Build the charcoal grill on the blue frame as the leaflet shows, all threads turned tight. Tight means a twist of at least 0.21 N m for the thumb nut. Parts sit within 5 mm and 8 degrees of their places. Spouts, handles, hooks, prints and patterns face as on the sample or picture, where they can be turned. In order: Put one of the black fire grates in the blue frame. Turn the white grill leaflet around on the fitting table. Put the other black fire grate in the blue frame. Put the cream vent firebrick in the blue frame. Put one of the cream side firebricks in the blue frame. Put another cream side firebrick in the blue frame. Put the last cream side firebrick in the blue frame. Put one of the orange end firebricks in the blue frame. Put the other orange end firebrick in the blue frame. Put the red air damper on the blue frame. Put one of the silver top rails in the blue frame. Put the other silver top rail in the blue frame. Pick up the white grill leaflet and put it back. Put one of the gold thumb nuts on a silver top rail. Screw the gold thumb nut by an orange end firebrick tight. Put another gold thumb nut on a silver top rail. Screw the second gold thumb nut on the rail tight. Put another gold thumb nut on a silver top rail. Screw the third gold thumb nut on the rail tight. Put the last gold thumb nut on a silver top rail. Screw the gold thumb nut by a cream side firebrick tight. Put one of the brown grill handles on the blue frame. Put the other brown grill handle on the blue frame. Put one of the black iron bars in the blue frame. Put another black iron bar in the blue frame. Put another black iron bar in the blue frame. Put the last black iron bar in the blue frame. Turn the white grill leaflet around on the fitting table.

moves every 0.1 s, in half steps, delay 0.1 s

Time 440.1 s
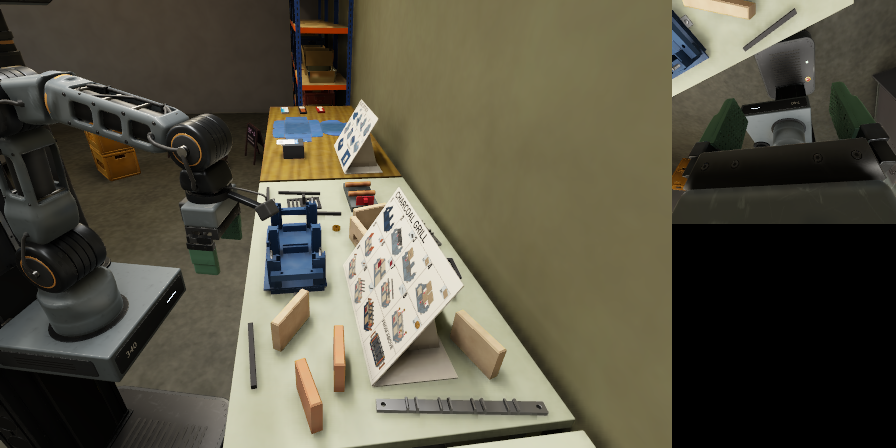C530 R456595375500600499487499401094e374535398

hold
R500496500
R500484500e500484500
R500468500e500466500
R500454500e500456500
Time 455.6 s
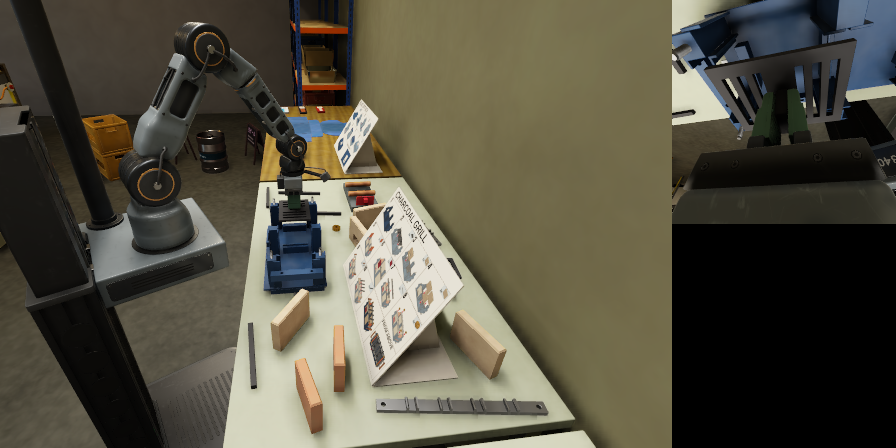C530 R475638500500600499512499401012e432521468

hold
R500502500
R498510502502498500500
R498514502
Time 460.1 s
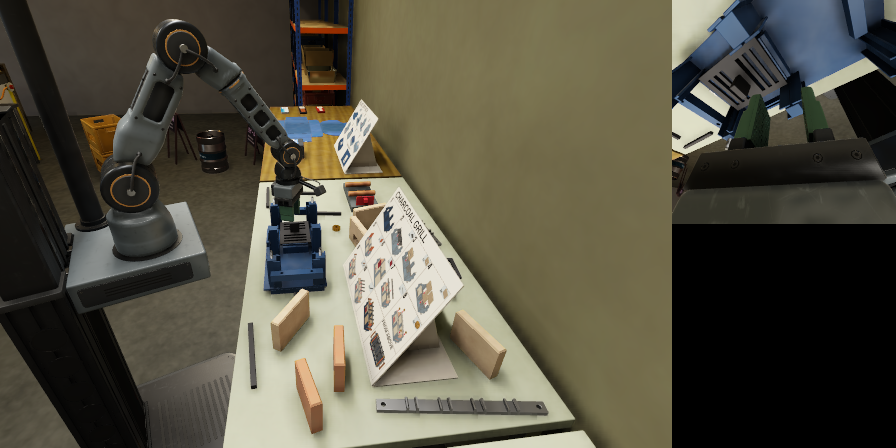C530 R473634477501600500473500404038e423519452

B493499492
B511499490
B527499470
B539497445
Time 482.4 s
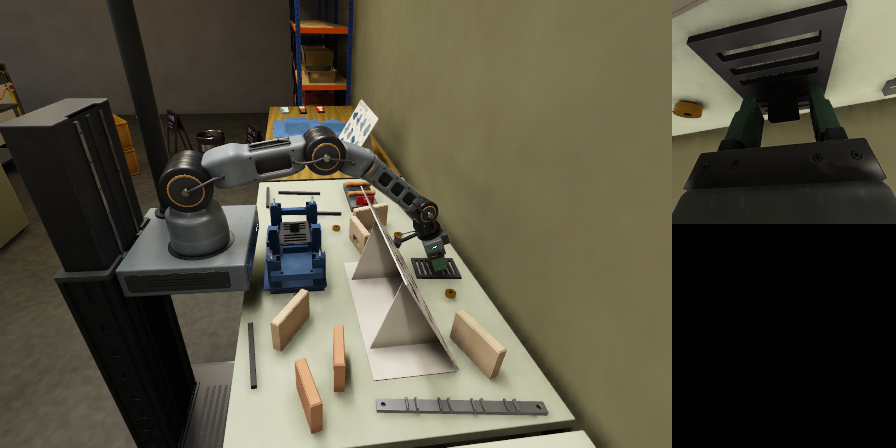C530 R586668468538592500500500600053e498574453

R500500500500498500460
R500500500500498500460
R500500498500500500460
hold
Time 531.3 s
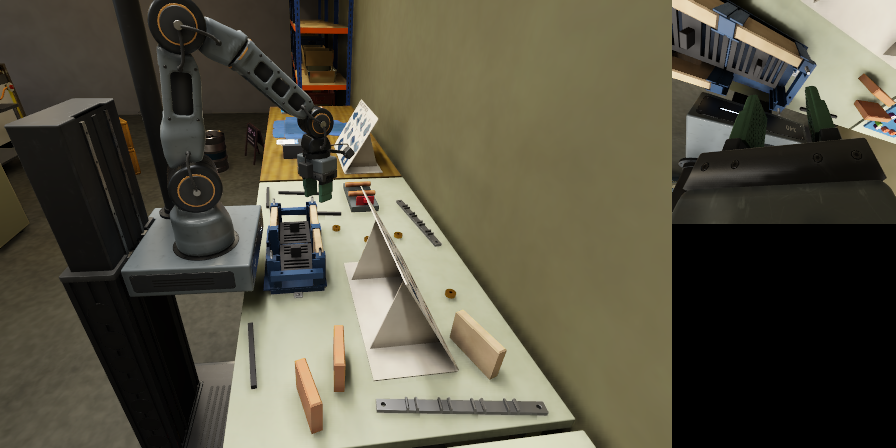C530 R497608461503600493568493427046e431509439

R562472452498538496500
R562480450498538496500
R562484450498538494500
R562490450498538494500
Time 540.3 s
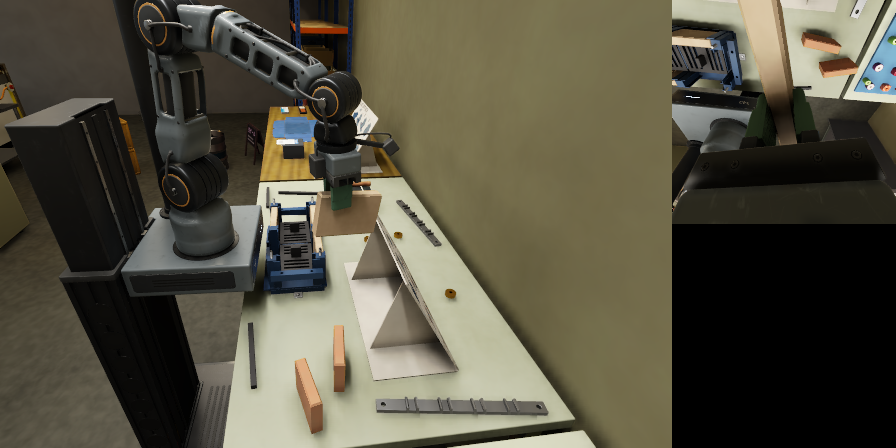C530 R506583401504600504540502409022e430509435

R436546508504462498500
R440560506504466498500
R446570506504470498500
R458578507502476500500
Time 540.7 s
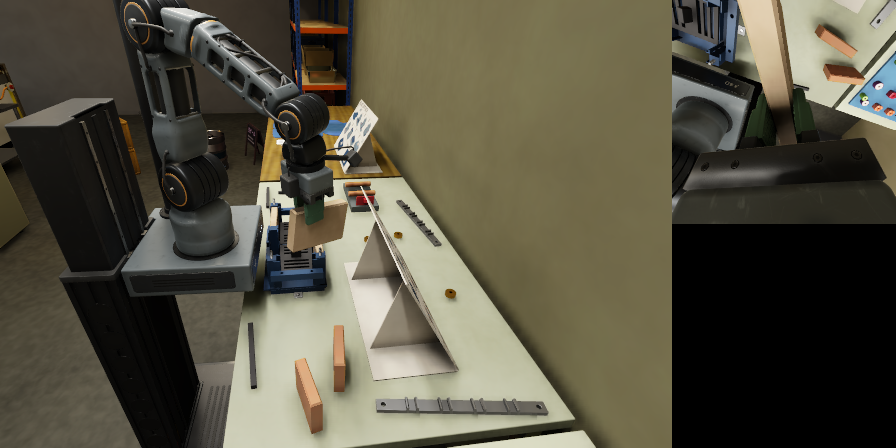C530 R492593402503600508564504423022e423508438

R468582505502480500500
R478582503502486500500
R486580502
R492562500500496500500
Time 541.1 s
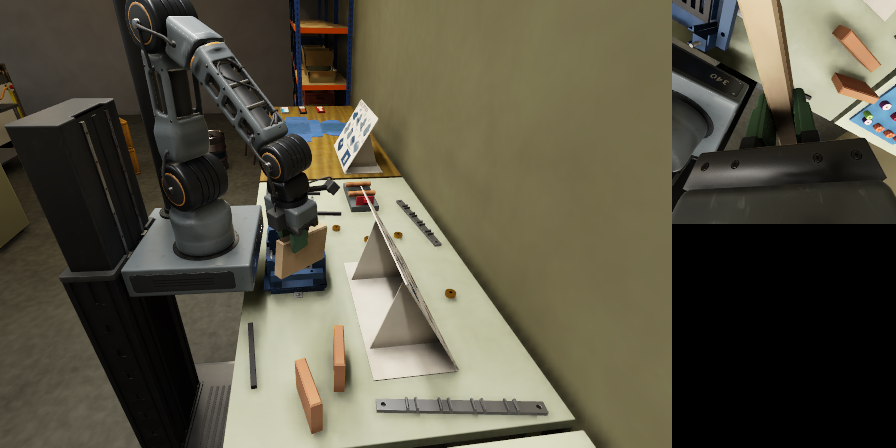C530 R485611404502599510575505434022e427508436

R496540500
R498518500
hold
hold
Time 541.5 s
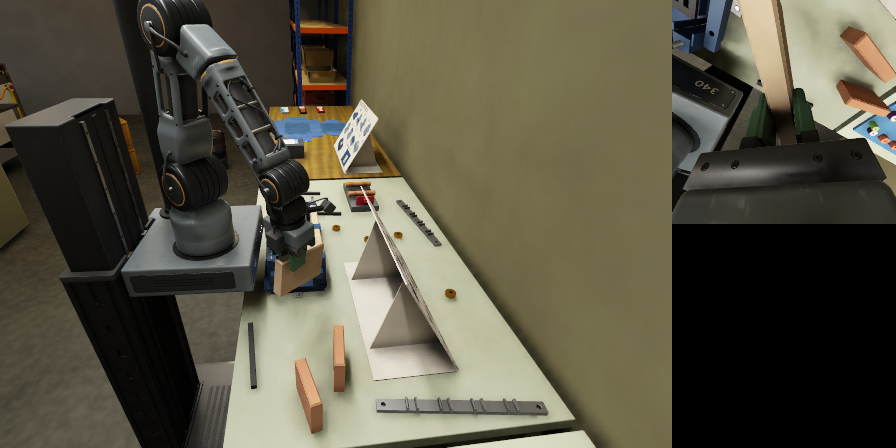C530 R483621404502599510576505435022e434509431

hold
B499500497
B495500490
B489500479
B483500467
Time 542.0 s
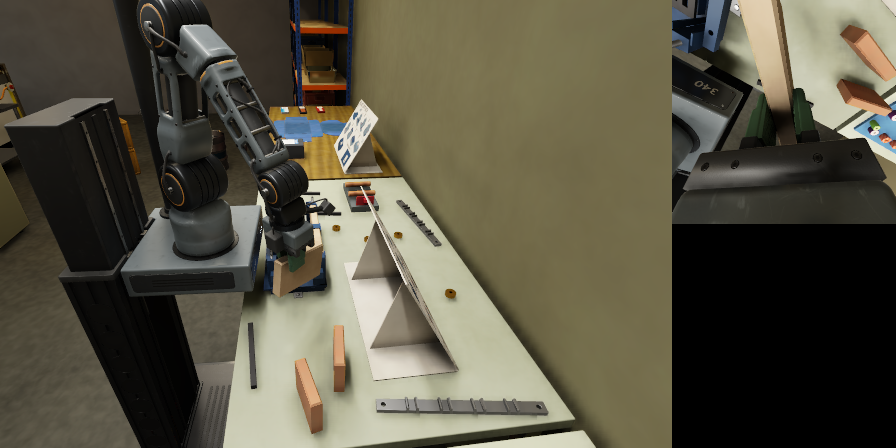C530 R483621403502599510575505434022e433509431

B478501457
B474501447
B470502440
R498498498 B466502433
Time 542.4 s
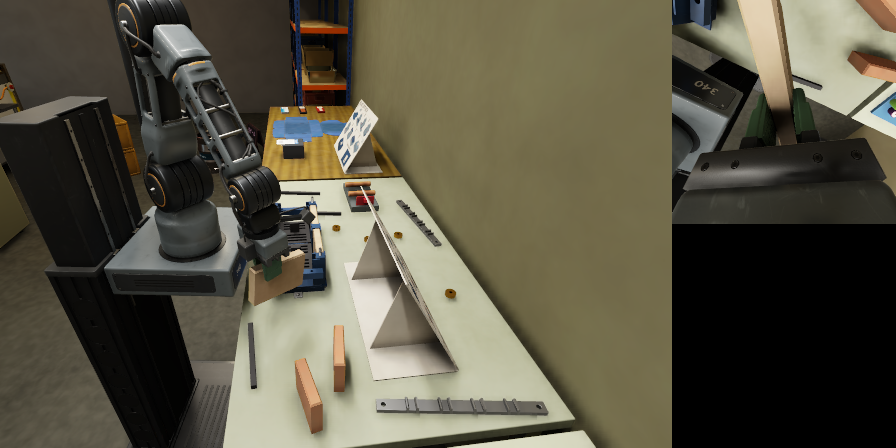C530 R469621394503599510567505426022e423509428

B462503427
B459503423
B458503420
B458503419
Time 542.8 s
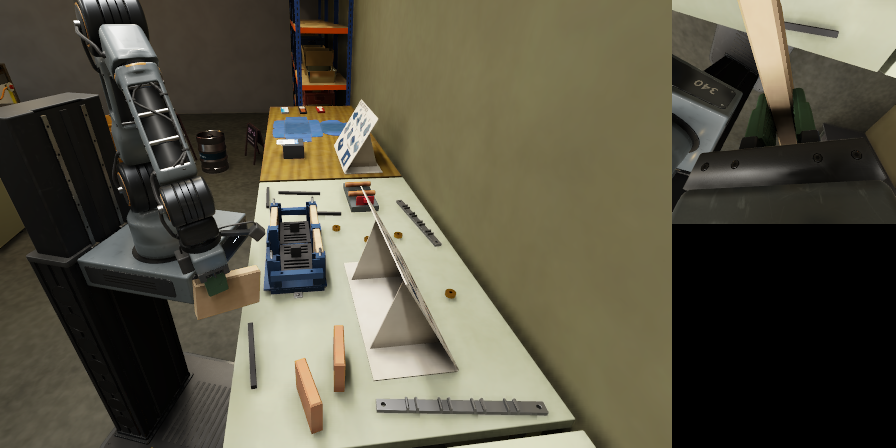C530 R443621383505599509550505414022e406509426

B458504419
B458504420
B459503425
B462503431
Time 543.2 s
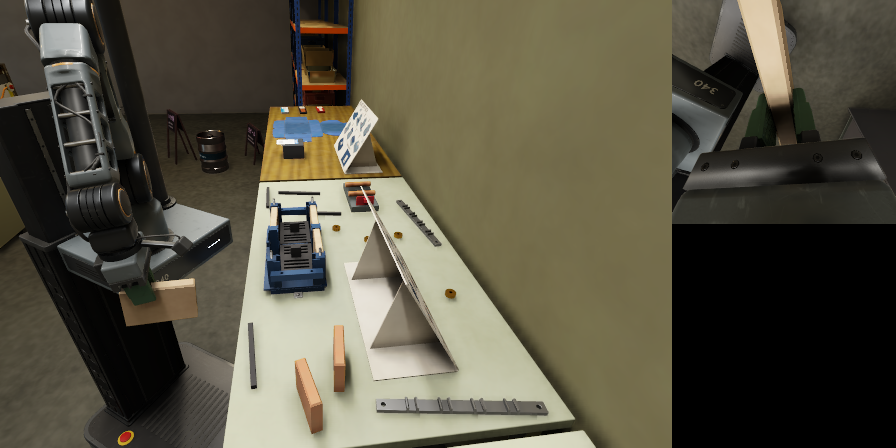C530 R412621377507599508528505404022e386509428

B465503435
B469502441
B474502451
B478502460
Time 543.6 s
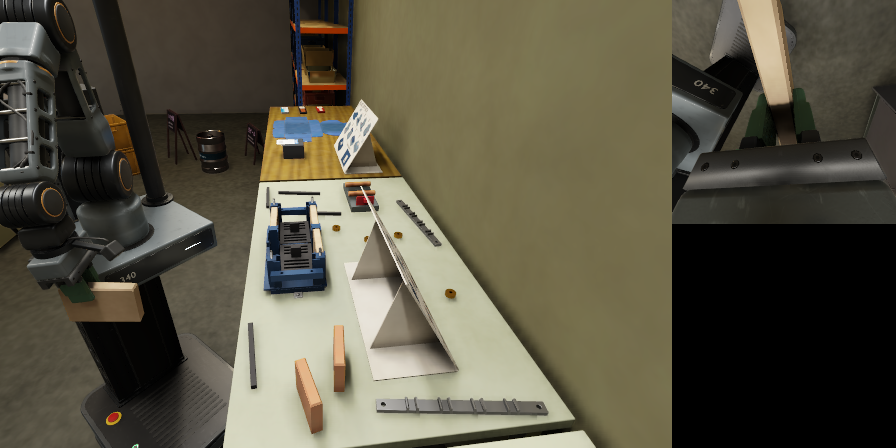C530 R385621379509599506508505400022e370509433

R503500500 B483501469
B489501480
B495501490
B495501501
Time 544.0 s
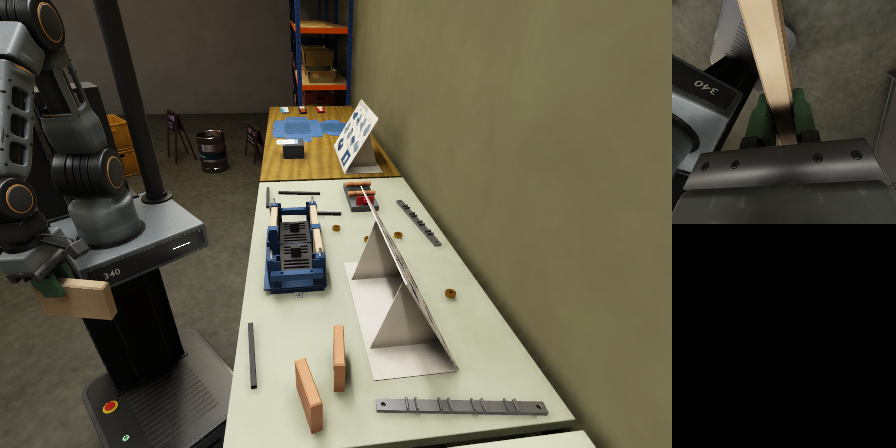C530 R372621382509599505499505400022e362509437

B486501517
B473500534
R499498504 B461499553
R500498503499500499500 B452498566
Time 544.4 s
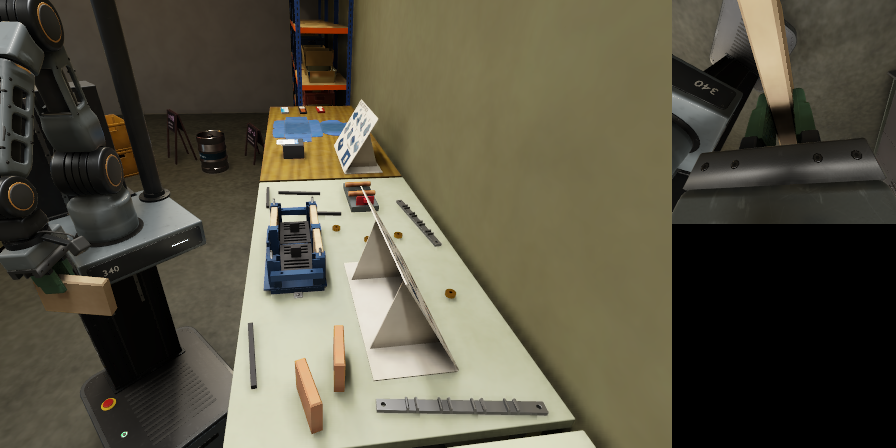C530 R371621386509599506502506400022e358509442

R501498501 B445497574
B442496578
B442495578
B446496572
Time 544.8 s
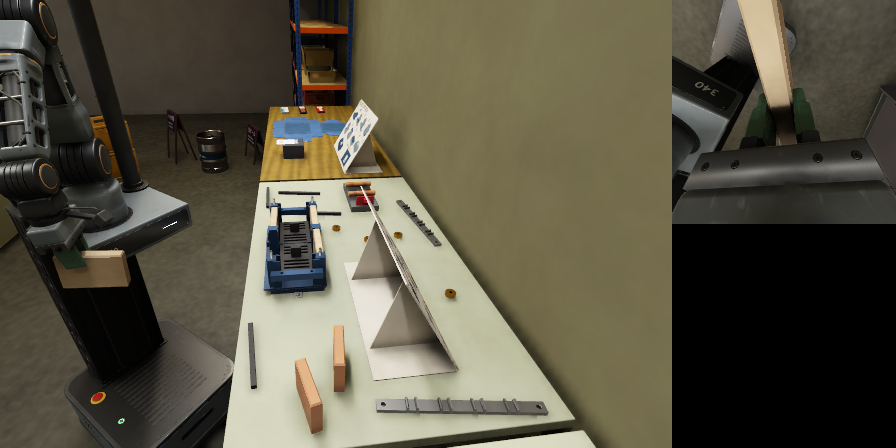C530 R368621407508599507521505402022e345509459

B453496562
B462497549
B474498534
R501500497 B487499515
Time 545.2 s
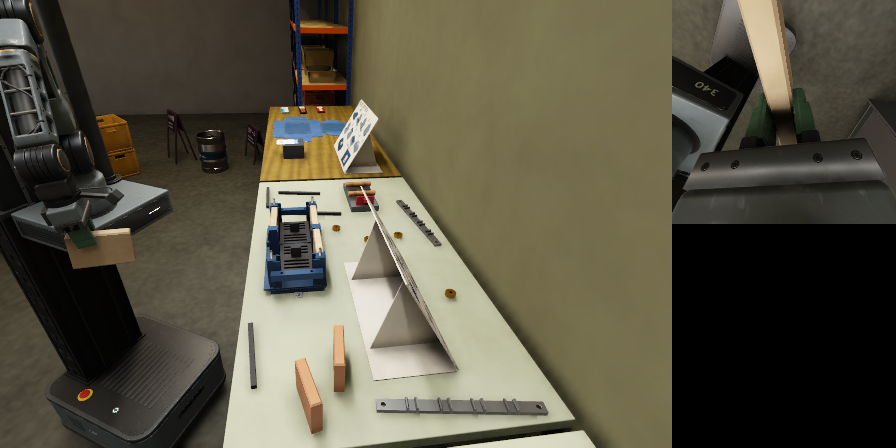C530 R362621424507599508539505408022e329509471

B500499507
B513499511
B525499525
B536500540
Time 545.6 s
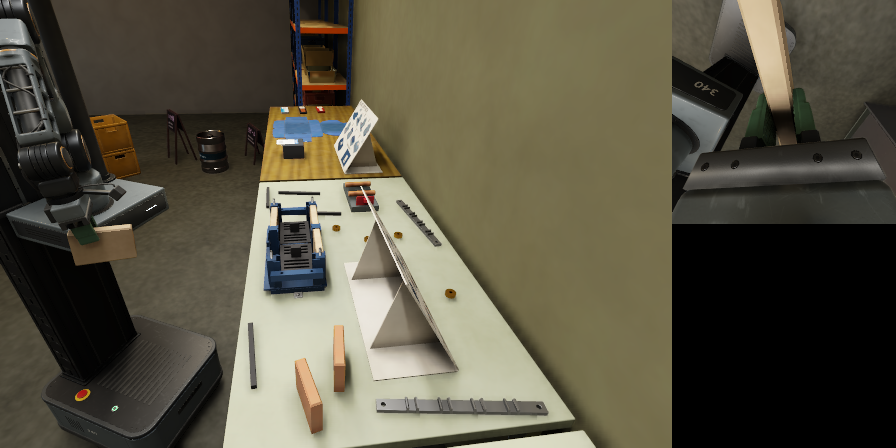C530 R363621427507599508542505410022e329509472

B545501552
B554502561
B560503568
R502498501 B565504573
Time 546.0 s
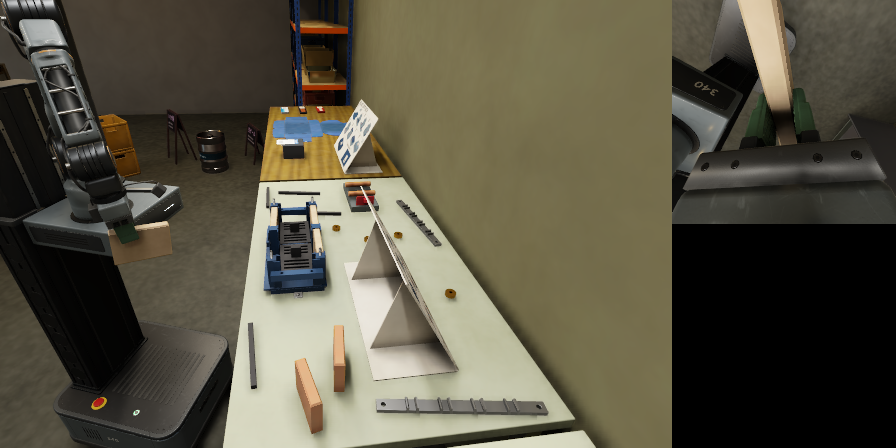C530 R388621429505599509554505416022e348509470

B567504574
B567504573
B565504572
B560504568
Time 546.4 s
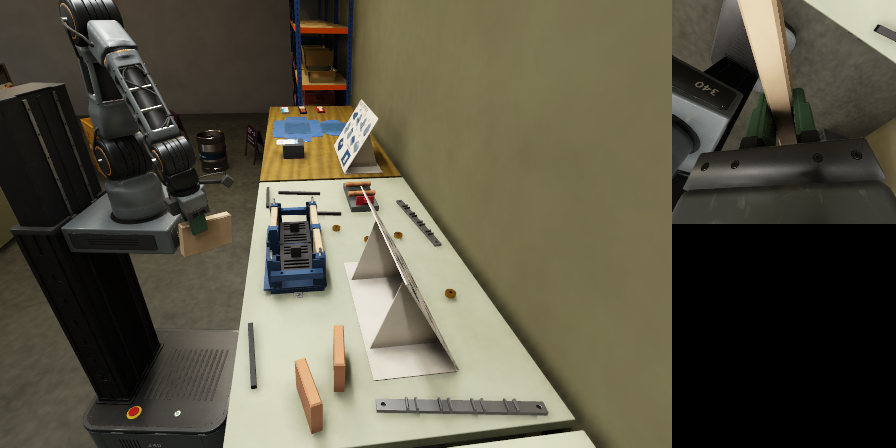C530 R425621440503599510570505429022e378509472

B554503560
B546503550
B537502539
B526501527
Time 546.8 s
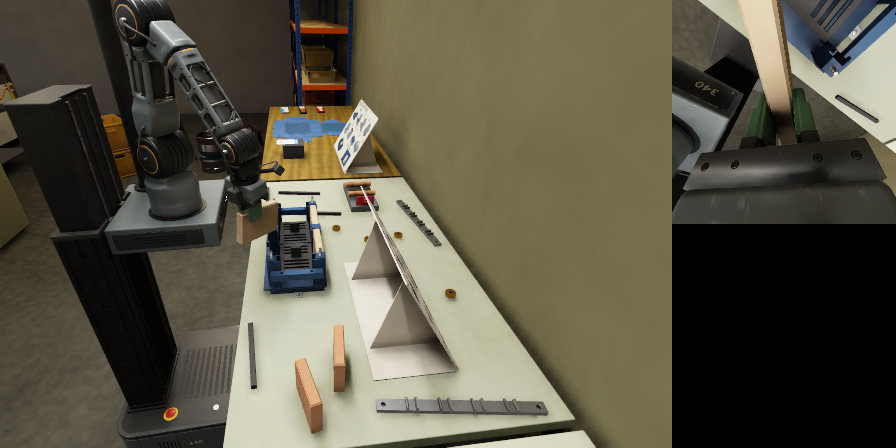C530 R454621456501599510582505443022e401509478

B514501513
R496498497
R496498497
hold
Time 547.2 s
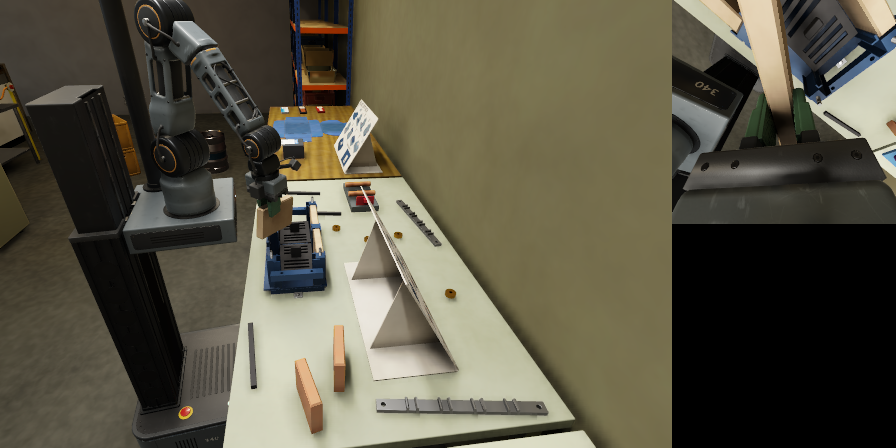C530 R462621461501599510585505448022e409509481

hold
R500488500500496500500 B500500500
R498476498502492498500
R501474496502484498500
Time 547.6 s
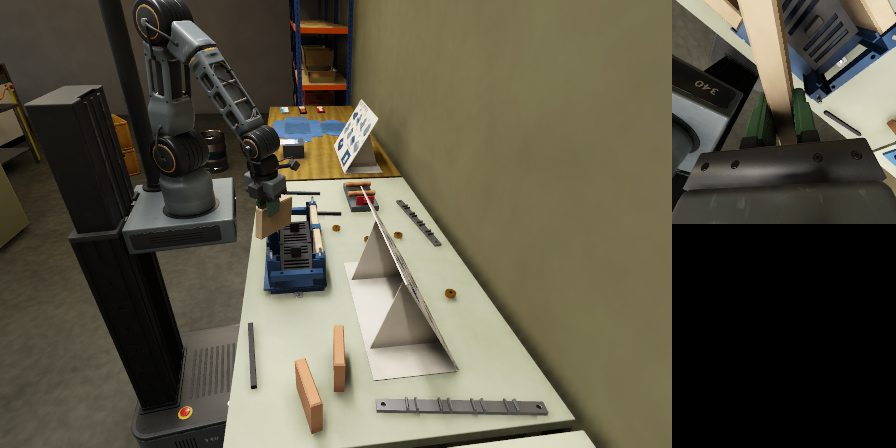C530 R462621461501599511585505448022e408509481

R503478493502476498500
R504484491504470499500
R502490490505468497500
R502496490505466497500
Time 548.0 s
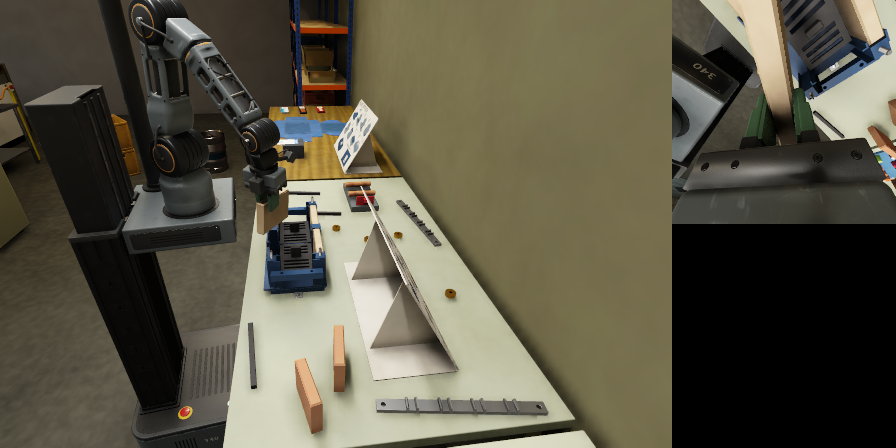C530 R462615460500599513593505463022e406509482

R502500490505464497500
R502506490507464495500
R502510490507466495500
R502514490505470495500
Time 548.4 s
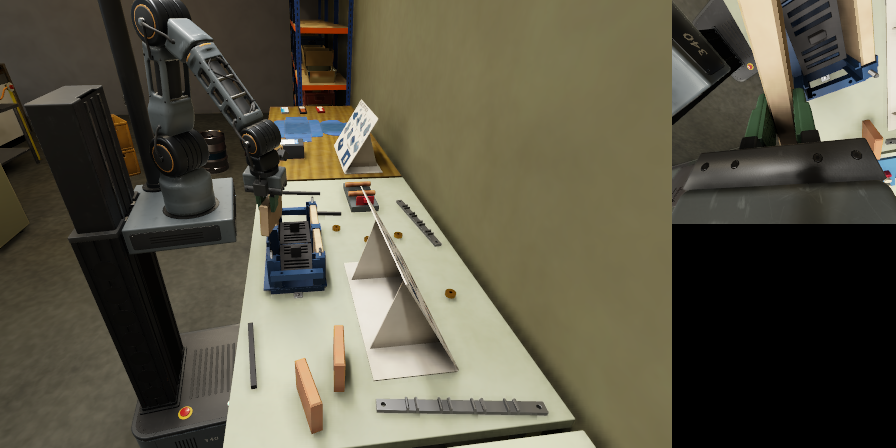C530 R463616457498599517599504488022e408509480

R503520493503474496500
R501526496503480496500
R500530498502486498500
R500526498
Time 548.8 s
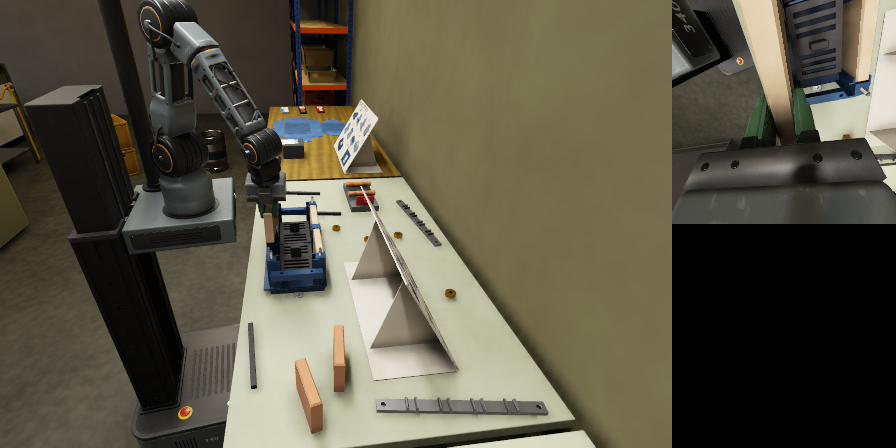C530 R463620456498598519600501508022e413510477

R500520498500496500500
hold
hold
R500498500
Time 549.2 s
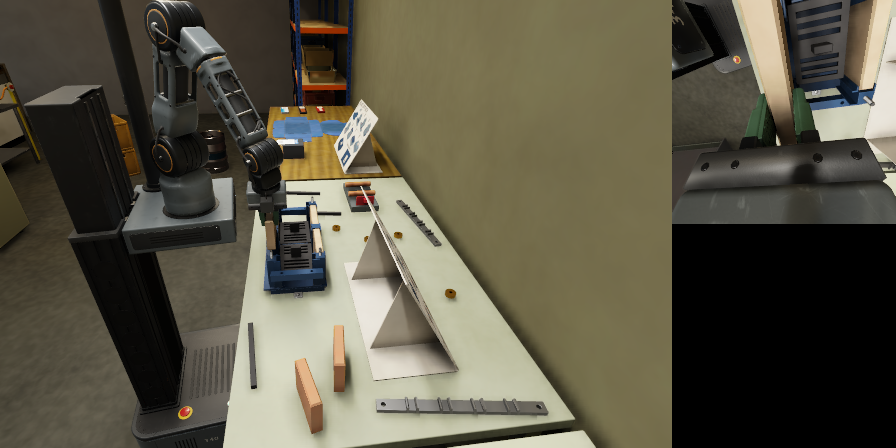C530 R463625456497598520599501512022e417511475

hold
R500502500
R500508500
R500514500
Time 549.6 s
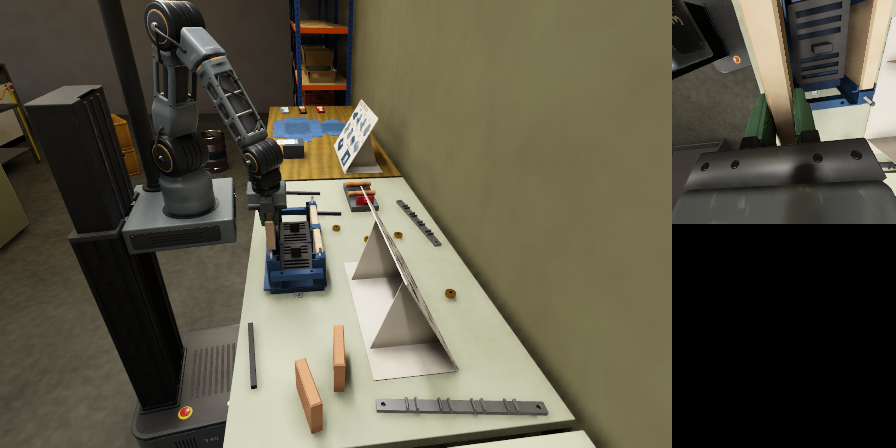C530 R463625456497598519599501512022e417511475

R500518498
R500518500
R500524500500502500500
R500530500
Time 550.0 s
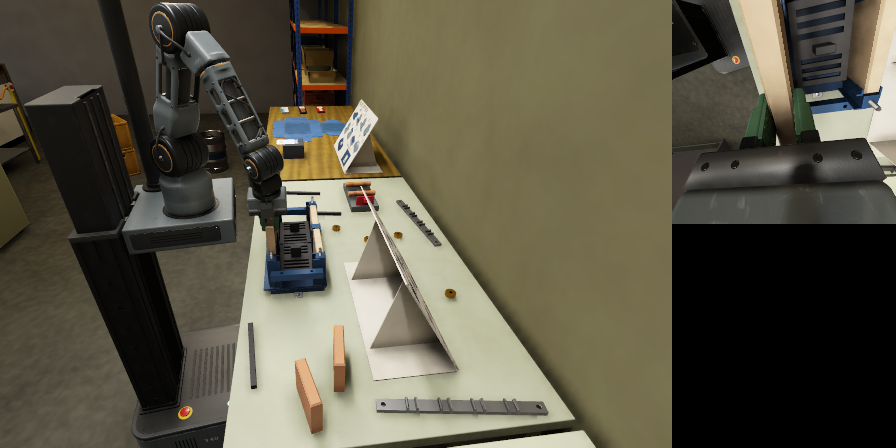C530 R463629456497598520599501512022e420512473

R500544500
R500556500
R500562500
R500560500
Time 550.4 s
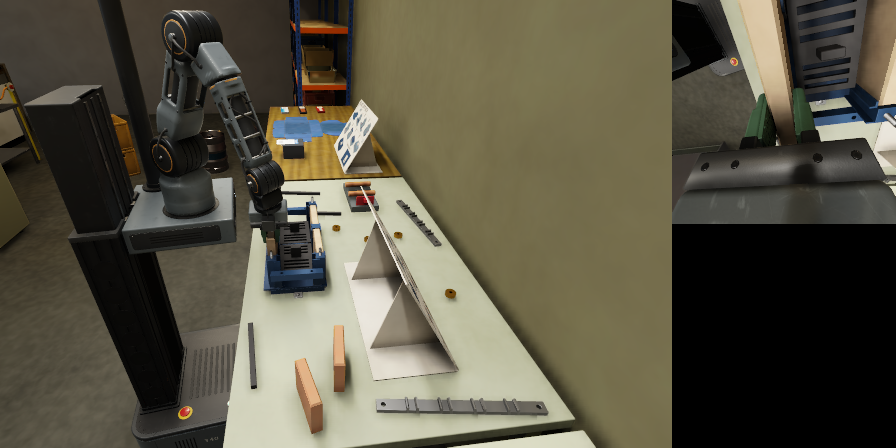C530 R463640456497598520599501511022e428515468

R500552500
R500540500
R500526500
R498514500
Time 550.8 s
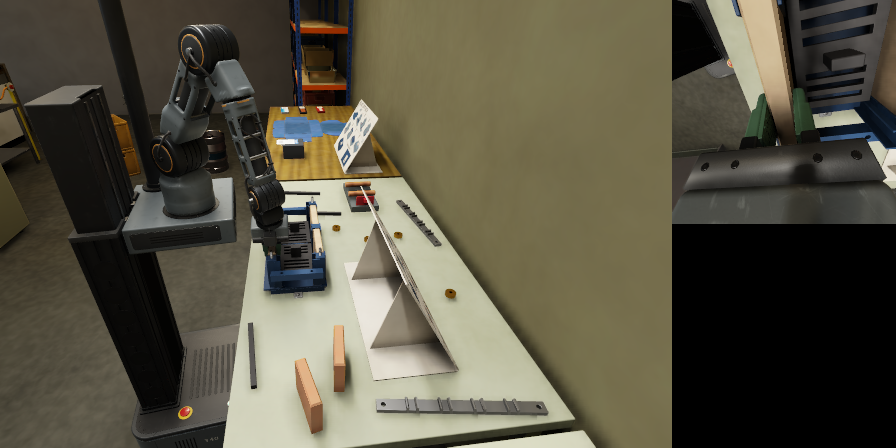C530 R463651456497598520599501511022e437521462

R498506500
hold
hold
R500498500
hold
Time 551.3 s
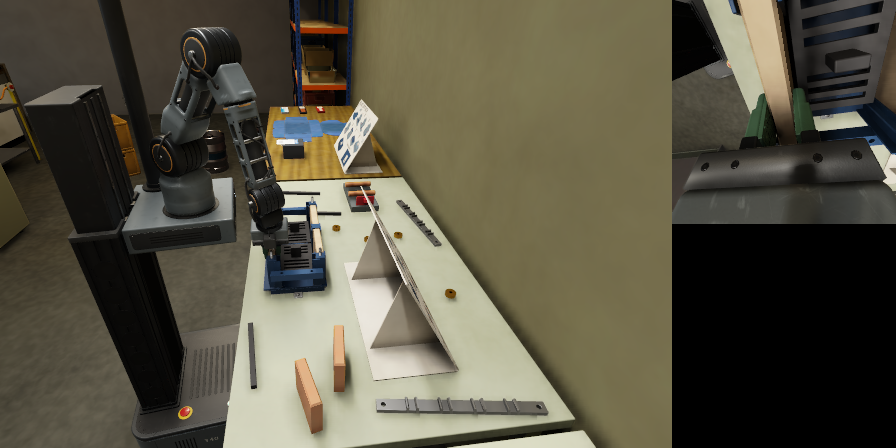C530 R463652456497598520599500511022e439523461

hold
hold
R500500500500500500512
hold
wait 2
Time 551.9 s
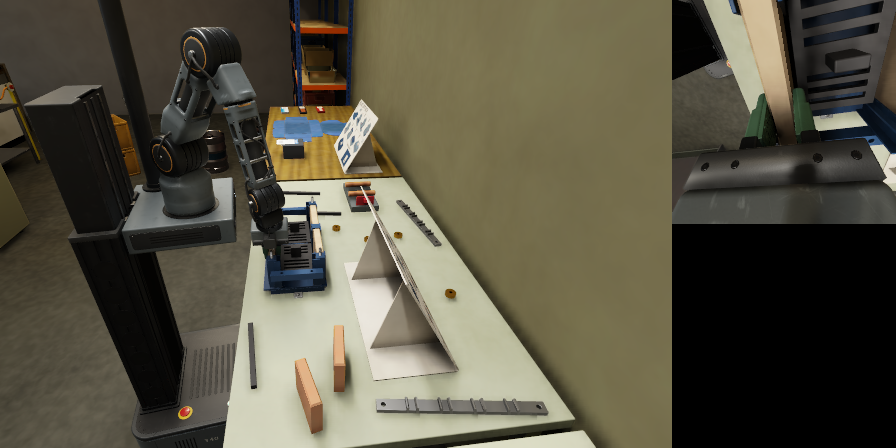C530 R463652456497598520599500512022e439523461

hold
hold
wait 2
R500486500
R500468500500500500512
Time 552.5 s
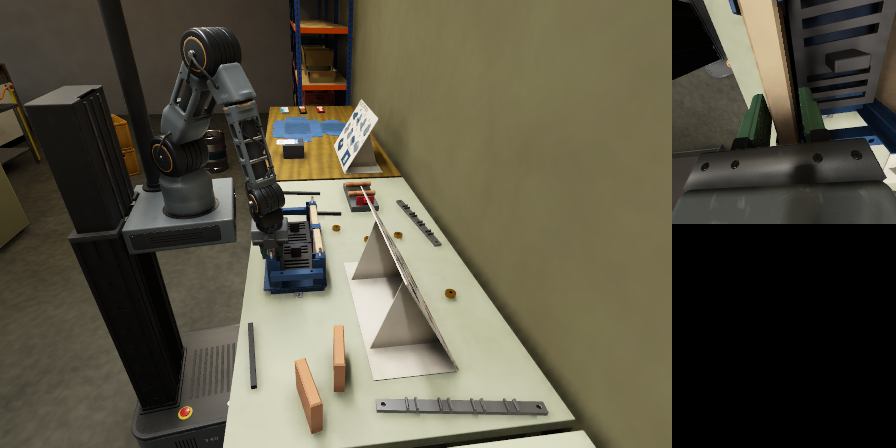C530 R463652456497598520599501511034e439523461

R502450498
R505438493
R512440478
R521450463498502502500
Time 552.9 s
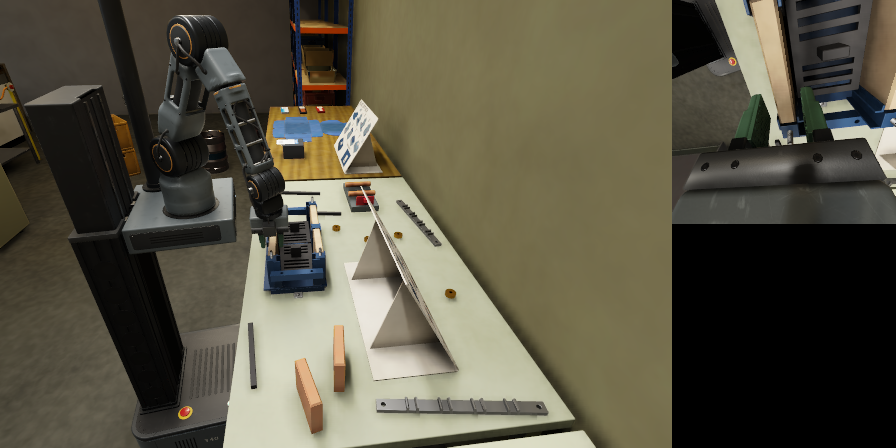C530 R464640454497598519599500511042e431517466

R533464445496502501500
R542474429494502501500
R551486414494502499500
R555496405494504499500
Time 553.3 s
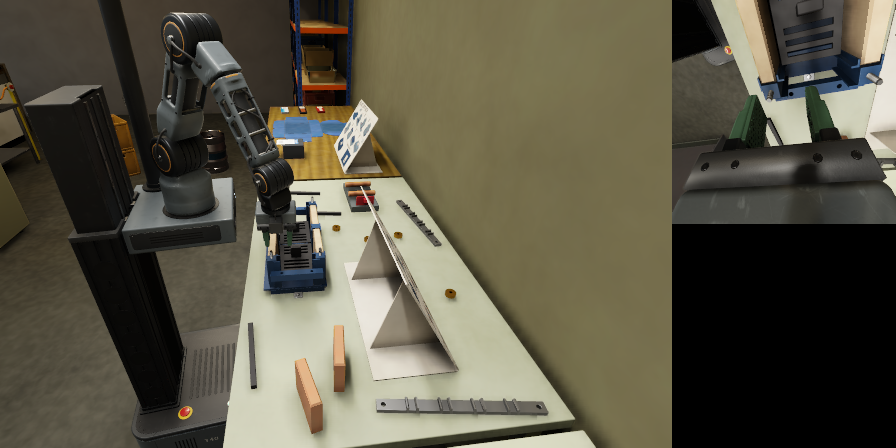C530 R471633441497599516600501510046e428516465

R558504399492504500500
R558510399492504500500
R557514401492504499500
R557518401492504499500
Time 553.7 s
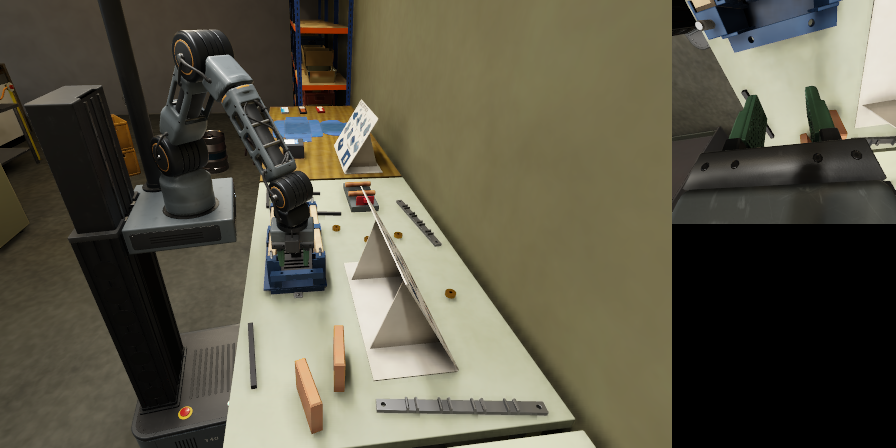C530 R483634420497599512600502507046e436524455

R558520399492504499500
R559522401492504499500
R557522401492502499500
R557524403492502499500
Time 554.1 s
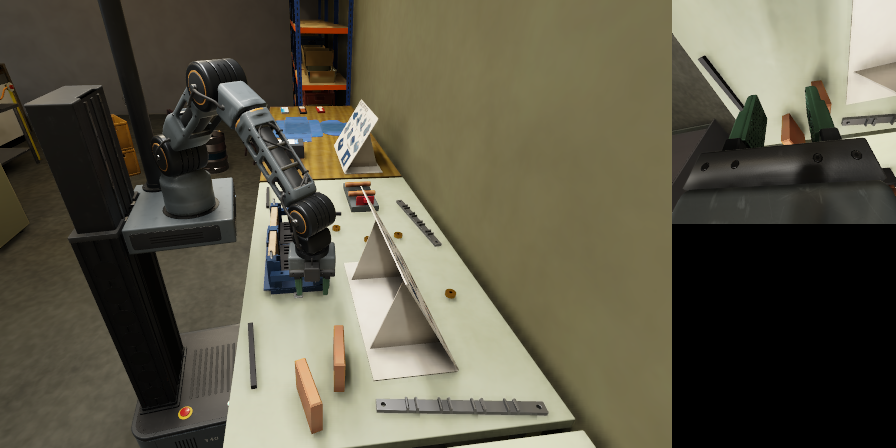C530 R495638399498600507600502504046e444536444

R554526410492504499500
R547528421492504499500
R535526442
R526522458496502499500
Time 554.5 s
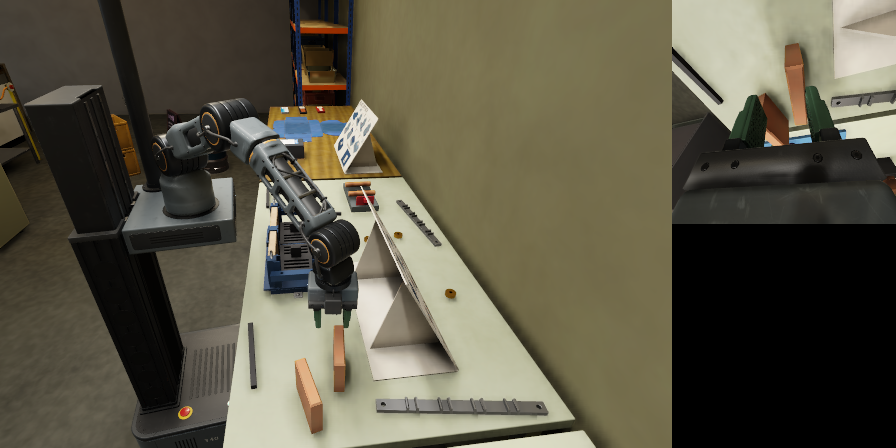C530 R505644381498600502600502502046e451554435

R517520475
R511518486496500497500
R505510493
hold
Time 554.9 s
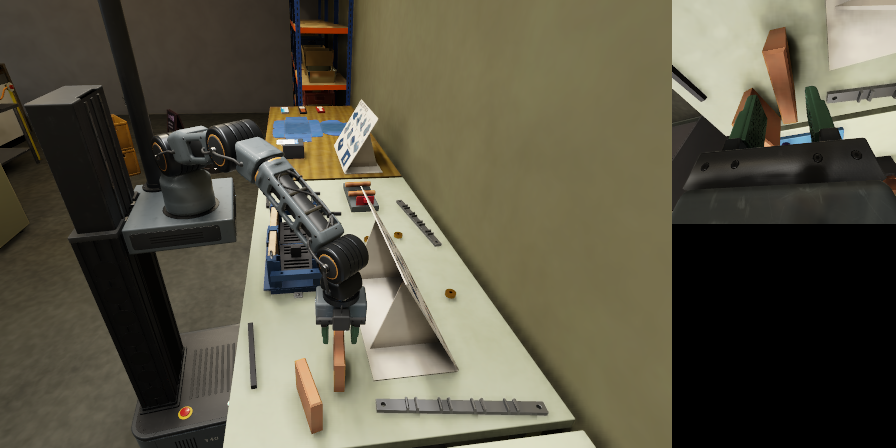C530 R508648376499600500600501501046e453564432

R500500500500500500500
hold
R500502500
R500512500
R498526500
R498536500
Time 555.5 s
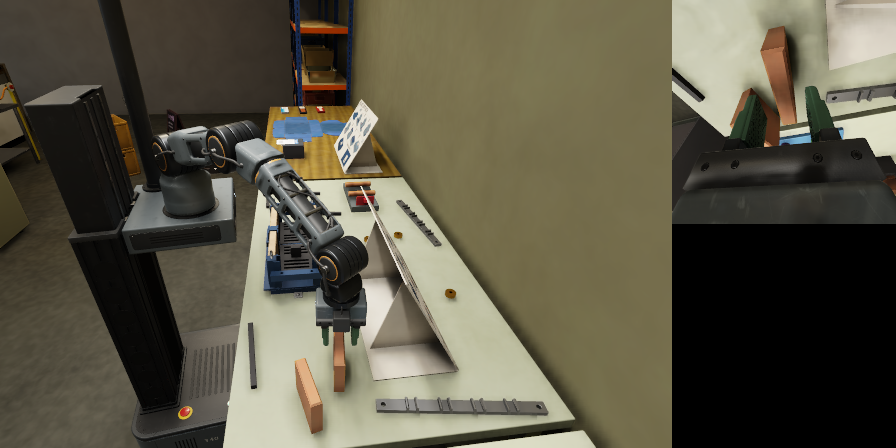C530 R508649376499600500600501501046e453565432

R498540500
R500534498
R500524500
R500510500
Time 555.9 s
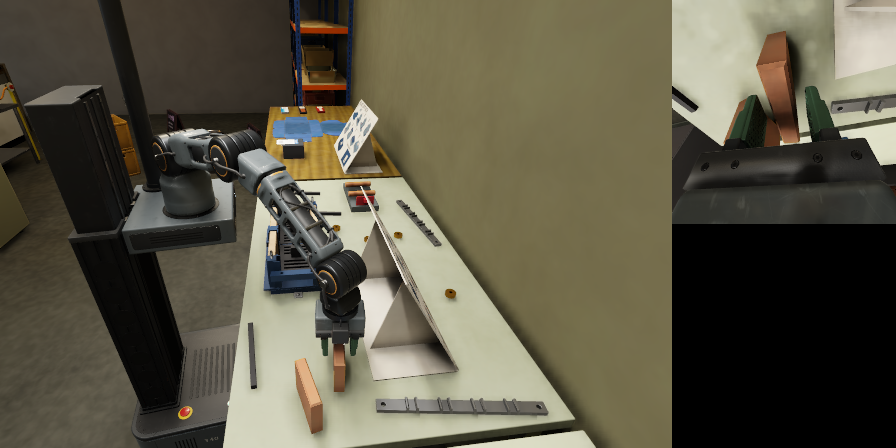C530 R508657376499600500600501501046e454570431

hold
R500500500
R500500500500500500460
R500500500500500500460
R500500500500500500460
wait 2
